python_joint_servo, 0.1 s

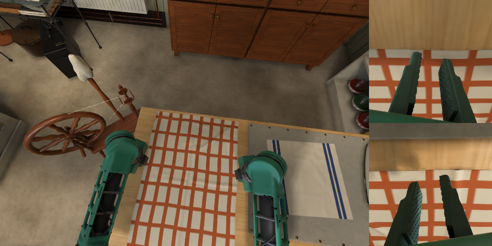R joints -6 -42 55 86 41 -121 -58, 338 -202 886, 1 0 -100, -97 -26 0, 25. L joints -7 -28 28 103 46 -129 -51, 336 197 887, 0 0 -100, 97 -23 0, 25. Torso joints 402. Base. Camera 255 8 1598, 36 5 -93, 15 -99 0
right.servo_j([-0.102, -0.740, 0.952, 1.496, 0.716, -2.104, -1.008])
right.gripper.move(0.025)
left.servo_j([-0.114, -0.485, 0.489, 1.799, 0.810, -2.256, -0.882])
left.gripper.move(0.025)
torso.move(0.402)
base.move(0.000, 0.000, 0.000)

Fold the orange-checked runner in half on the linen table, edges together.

right.servo_j([-0.116, -0.864, 0.956, 1.599, 0.710, -2.093, -0.800])
right.gripper.move(0.022)
left.servo_j([-0.138, -0.610, 0.511, 1.884, 0.803, -2.240, -0.667])
